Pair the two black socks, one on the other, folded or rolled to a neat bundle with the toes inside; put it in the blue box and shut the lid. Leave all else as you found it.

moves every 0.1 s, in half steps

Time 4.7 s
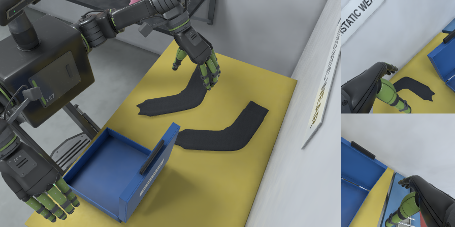C553 R442650308500600500580500439096t515488623i521606624m504606625r487607622l472604602e360639302 L519650392499600501420499560096t515512623i521394624m504394625r487393622l472396602e506637474

R499498503 L499498503
E493510
E475533
R498498501 E456560
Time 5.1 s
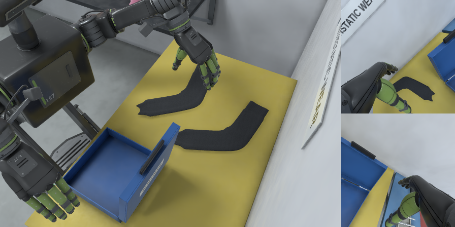C553 R442650308500600500580500439096t515488623i521606624m504606625r487607622l472604602e360639302 L519650392499600501420499560096t515512623i521394624m504394625r487393622l472396602e506638474

L498498501 E445574
E452565
hold
hold
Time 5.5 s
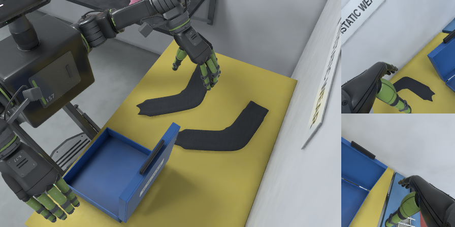C553 R442650308500600500580500439096t515488623i521606624m504606625r487607622l472604602e360639302 L519650392499600501420499560096t515512623i521394624m504394625r487393622l472396602e506638474

hold
hold
hold
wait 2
B499502500
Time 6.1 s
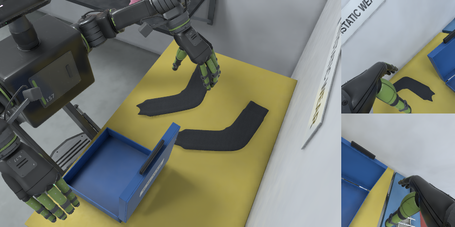C553 R442650308500600500580500439096t515488623i521606624m504606625r487607622l472604602e360639302 L519650392499600501420499560096t515512623i521394624m504394625r487393622l472396602e506638474

B497508498
B494519496
B489530495
B485541493
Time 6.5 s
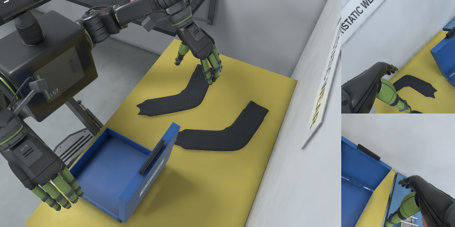C553 R444650317500600501579500438096t515488623i521606624m504606625r487607622l472604602e362639310 L521650399499600501421498561096t515512623i521394624m504394625r487393622l472396602e509638481

B483549491
B481555490
B480559490
B480561489
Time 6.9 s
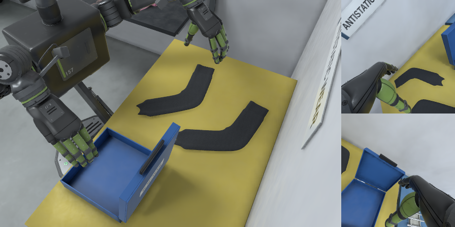C553 R449650341500600500577500436096t515488623i521606624m504606625r487607622l472604602e366639334 L529650421499600501423499563096t515512623i521394624m504394625r487393622l472396602e518638501

B480560489
B480557489
B481553490
B484547492
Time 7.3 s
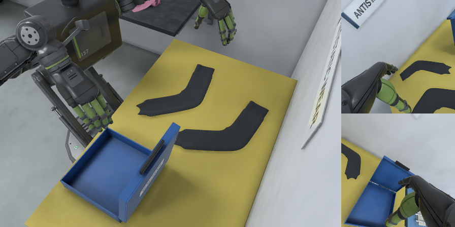C553 R454650364500600500575500434096t515488623i521606624m504606625r487607622l472604602e371639361 L537650442499600501425499566096t515512623i521394624m504394625r487393622l472396602e529637522

B487538493
B490528495
B494517497
B498507499
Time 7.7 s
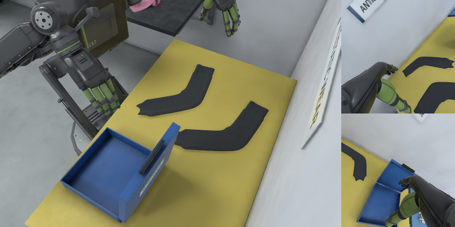C553 R457650374500600500574500433096t515488623i521606624m504606625r487607622l472604602e374639374 L541650451499600501426499567096t515512623i521394624m504394625r487393622l472396602e535637532

hold
hold
hold
hold
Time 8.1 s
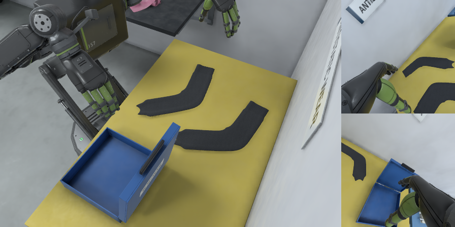C553 R457650373500600500574500433096t515488623i521606624m504606625r487607622l472604602e374639374 L540650449499600501426499567096t515512623i521394624m504394625r487393622l472396602e535638533

hold
hold
hold
R504502501t500501500i500499500m500499500r500499500l500499500 L501504499t500499500i500501500m500501500r500501500l500501500
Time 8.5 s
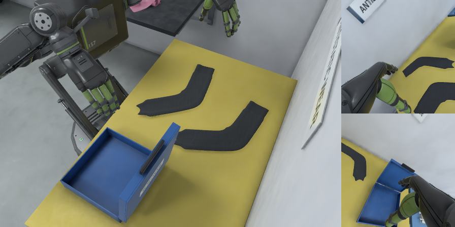C553 R457650373500600500574500433096t515488623i521606624m504606625r487607622l472604602e374639374 L540650450499600501426499567096t515512623i521394624m504394625r487393622l472396602e535638533

R534518511500506500500t500512501i500488501m500488500r500488500l500491505 L524530487500506500500t500489501i500512501m500512500r500512500l500509505
R566538521499512499500t500511501i500487501l500492504 L549558476499512499500i500513501l500508504
R583548527497514500500t500515501i500487501m500488500r500489500 L564572470499516499500t500485501i500513501m500512500r500512500
R583548527497514500500t500513500i500488500m500488500r500488500l501490504 L564572467499516499500t500487500i500512500m500512500r500512500l501510504
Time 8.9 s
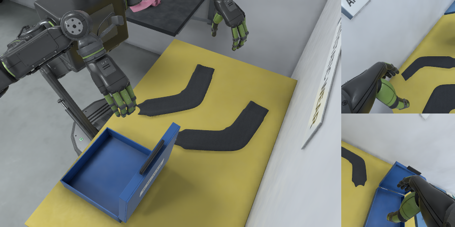C553 R472659377500600499568499427075t515502624i521591626m504593625r488594622l472594608e385638374 L551663444499600501432499574075t515498624i521409626m504407625r488406622l472406608e537644532

R579546525499514499500t500513500i500489500m500488500r500488500l500487502 L561570467499514499500t500487500i500511500m500512500r500512500l500513502
R578546524499514499500t500512500i500490500m500488500r500488500l500487501 L557570469497514497500t500488500i500510500m500512500r500512500l500513501
R575550524499514499500t500511500i500489500m500488500r500488500l500490500 L557570469497516497500t500488500i500511500m500512500r500512500l500510500e507534484
R574552523497514497500t500503500i500498500m500499500r500494500l500498499 L558570467497516497500t500497500i500502500m500501500r500506500l500502499e506534480
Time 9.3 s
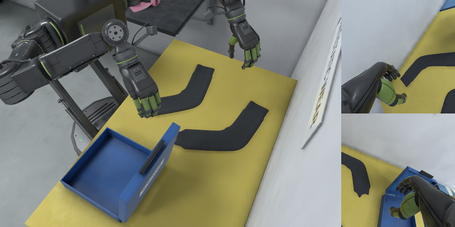C553 R489670382501600499560499420046t515517624i521577626m504578625r488578622l473579609e402638375 L564679437500600500441500581046t515483624i521423626m504422625r488422622l473421609e539653530

R569556521497512497500t501515498i500492499m500497499r500495500l500497500 L559570466497514497500t501485498i500508499m500503499r500505500l500503500e504532473
R565562520499510499500t500502500i500497500m500496500r500497500 L559570466496514499500t500498500i500503500m500504500r500503500
R558568518499510499500t500502500m500495500 L558570467496516499500i500503500m500502500
R554572517499510499500t500499500i500499500m500500501 L558570467497516497500t501487497i500509498m500506499
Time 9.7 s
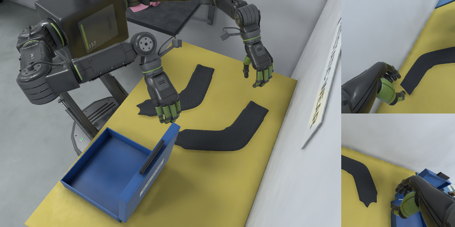C553 R504684386501600498553497415038t515521624i521573626m504575625r488574622l473577609e417642378 L578695429500600498451502587039t515479624i521427625m504424625r488426622l473423609e540660523

R548578514499508499500t500498500i500500499m500499500l500499500 L558570465497514497500t500502500i500500499m500502500l500501500
R547580513500508497500i500500499 L552564467499514499500i500498500
R544582513500508497500i500501500 L531538480
R541576513499508499500m500499500 L508510494i500498501
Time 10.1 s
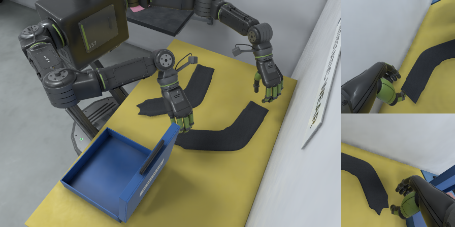C553 R514703389501600498548497412039t515520624i521574625m504574625r488574622l473576609e429651382 L587707424500600498458502591038t515480624i521426625m504427625r488426622l473424609e538667512

R524544510 L497496500
R504512504
L496496499499500499500
L496496499
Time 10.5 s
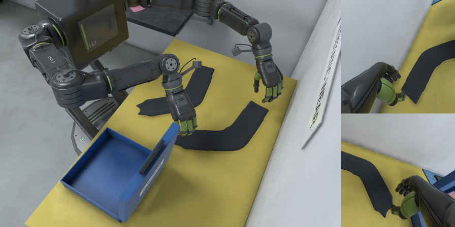C553 R516707390501600497547497412039t515520624i521574625m504574625r488574622l473576609e433654384 L587707424501600497458504591039t515480624i521426625m504427625r488426622l473424609e538667512

hold
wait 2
L497494500
R496496501 L494492500
hold
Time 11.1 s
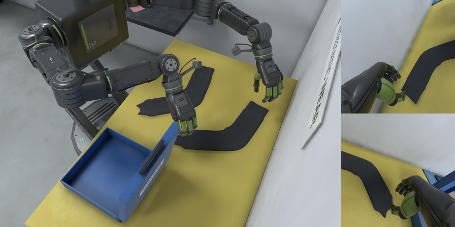C553 R516707390501600497547497412039t515520624i521574625m504574625r488574622l473576609e433654384 L587706424501600497458504591039t515480624i521426625m504427625r488426622l473424609e538667512

R497496500
hold
hold
R497532500 L497532500
R497568500 L497566500
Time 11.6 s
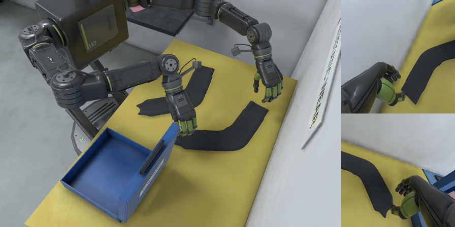C553 R516709390502600497547497412039t515520624i521574625m504574625r488574622l473576609e433655384 L586709424501600496458504591039t515480624i521426625m504427625r488426622l473424609e538668512

R497580500 L499578499
R497568500 L499568499e497528494
R497552500499502499500 L497552500
R497534500 L497532503
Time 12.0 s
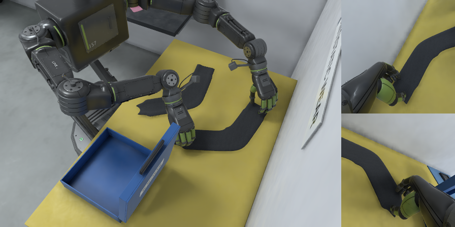C553 R516725390501600497546497412039t515520624i521574625m504574625r488574622l473576609e434663384 L587724423501600497458503591039t515480624i521426625m504427625r488426622l473424609e538675512

R497516500 L496516501501502499500
hold
R496504499 L499498499500500500500
L499498499
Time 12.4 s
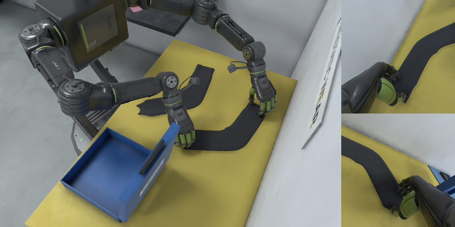C553 R516726390502600497546496411039t515520624i521574625m504574625r488574622l473576609e434664384 L587726424501600497459503591039t515480624i521426625m504427625r488426622l473424609e537676512

hold
hold
Rt500500501 Lt499499501
L497500500
Rt499500501
hold
hold
Rt499499500
R496506499 Lt500500499
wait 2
Lt501500500
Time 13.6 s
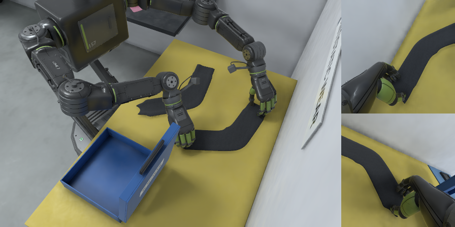C553 R516726390502600497546496411039t515520625i521574625m504574625r488574622l473576609e434664384 L587727424501600497459503591038t515480624i521426625m504427625r488426622l473424609e537676512

Rt500505500i500496500m500495500r500495500l500495500 Lt500496500i500505500m500505500r500505500l500505500
R496504499 L499500499
R496502499t500505500i500496500m500495500r500495500 L499502499t500496500i500505500m500505500r500505500
Rt500505500i500496500m500495500r500494500l500495500 Lt500496500i500506500m500505500r500505500l500505500
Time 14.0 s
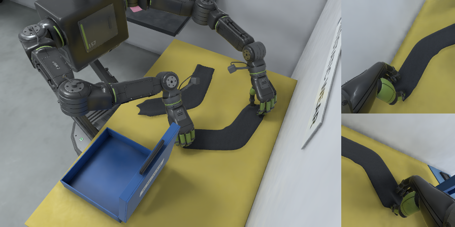C553 R516726390502600497546497411030t515524625i521570625m504569625r488569622l472571609e434664384 L587727423501600497459503591030t515476624i521431626m504432625r488431622l472429609e537676511

Rt500505500i500496500m500495500l500495500 Lm500505500r500505500l500505500
Rt500505500i500496500m500495500r500494500l500495500 Lt500497501i500506500m500505500r500505500l500505500
R497502497t500505500i500496500m500495500r500494500l500495500 Lt500498501i500506500m500505500r500505500l500505500
Rt500505500i500496500m500495500r500494500l500495500 Lt500497501i500506500m500505500r500505500l500505500
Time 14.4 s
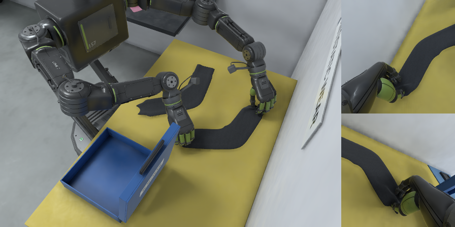C553 R516726390502600497546496411019t515529625i521565625m504563626r488561622l472565609e434664384 L587727423501600497459503591018t515471625i521438626m504438625r488437622l472435609e537676511

Rt500505500i500496500m500494500r500494500l500495500 Lt500495500i500506500m500505500r500505500l500505500
Rt500505500i500495500m500494500r500494500l500495500 Lt500494500i500506500m500505500r500505500l500505500
Rt500506500i500495500m500494500r500494500l500494500 Lt500494500i500506500m500505500r500505500l500506500
Rt500506500i500495500m500494500r500494500l500494500 Lt500494500i500507500m500505500r500505500l500506500
